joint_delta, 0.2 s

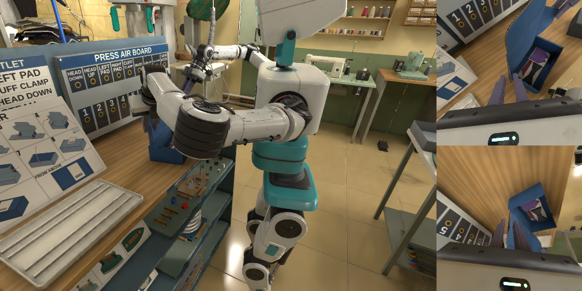R joints 115 61 -103 115 -79 58 7, 501 -165 171, 39 43 -81, -73 69 1, 22. L joints 111 55 -98 111 -79 59 6, 510 134 170, 36 -45 -82, -77 -64 2, 22. Torso joints 396. Base. Camera 142 832 525, 14 -86 -49, -98 -18 3

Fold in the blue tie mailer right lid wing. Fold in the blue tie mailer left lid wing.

R483552528472589524339504 L480551532475583522342504 B500500500
